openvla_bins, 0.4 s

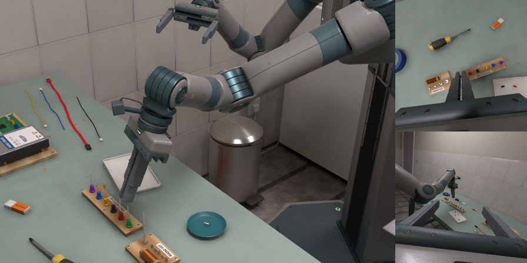R -45 -285 1578, -29 55 -79, -95 -25 17, 128. L -153 138 1185, -35 88 32, -46 -46 76, 5. Camera 828, 1 -86 -51

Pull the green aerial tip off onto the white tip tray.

128 128 128 128 128 128 255 129 122 131 128 128 128 0
